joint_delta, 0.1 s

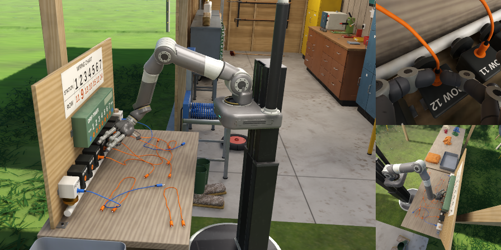R joints 1 62 -25 104 -42 -62 12, 710 -96 128, 65 33 -68, 20 80 57, 6, tips 0 -17 159, 30 94 176, 0 12 161, -30 95 176. Torso joints 942. Base. Camera 589 1739 1005, -15 -91 -38, -99 15 3

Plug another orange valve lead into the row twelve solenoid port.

R500500500498501500500494t500499500i500500500m500501500r500500500 B500500500
